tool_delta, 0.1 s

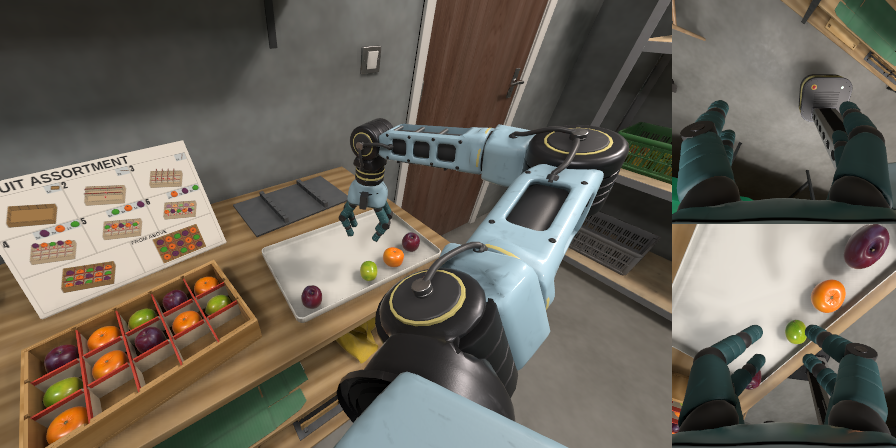R 69 427 529, -1 100 0, 96 1 -29, 43, tips 19 -30 131, 19 30 131, -19 30 131, -19 -30 131. L -417 260 -302, 0 100 0, 46 0 89, 112, tips 19 66 131, 19 -66 131, -19 -66 131, -19 66 131. Base. Head -62 38. Camera 557, 0 61 79, 100 0 0

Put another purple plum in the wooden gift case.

R537542498499501527501t500500500i500500500m500500500r500500500 L500500500 B500500500 E501500
